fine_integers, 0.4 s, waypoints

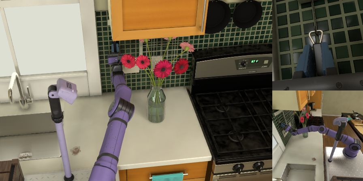R 396 904 377, -1 73 68, 100 0 0, 17. Camera 304 -958 1500, 9 78 -62, 99 -12 -1
39565,90401,37723,-6383,-6460,-14709,1672

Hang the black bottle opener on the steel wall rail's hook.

39573,90373,37657,-6388,-6466,-14712,4777
